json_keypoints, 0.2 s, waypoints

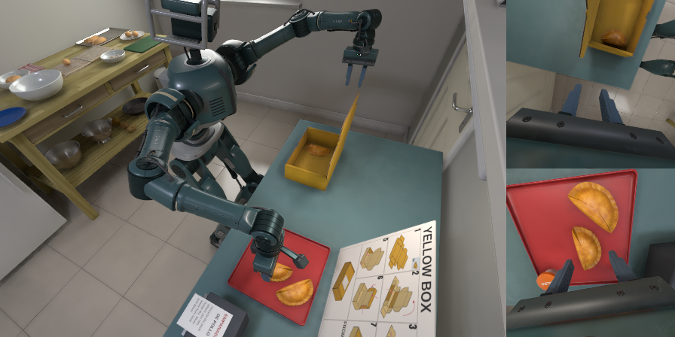R 519 -451 65, 0 2 -100, 12 -99 -2, 65. L 548 260 249, 1 -14 -99, -100 -2 -1, 34. Base. Camera 649 -699 755, -36 58 -73, 89 46 -7
{"right": {"points": [519.0, -453.6, 185.4, 514.3, -409.0, 66.2, 524.2, -493.2, 64.5]}, "left": {"points": [546.6, 276.9, 368.0, 520.8, 259.2, 249.1, 574.9, 260.3, 249.5]}, "base": [0.0, 0.0, 0.000]}

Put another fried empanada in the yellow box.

{"right": {"points": [521.3, -451.5, 162.1, 516.9, -406.9, 43.0, 526.0, -491.2, 41.3]}, "left": {"points": [546.6, 276.8, 368.2, 520.8, 259.1, 249.3, 574.9, 260.1, 249.7]}, "base": [0.0, 0.1, 0.000]}
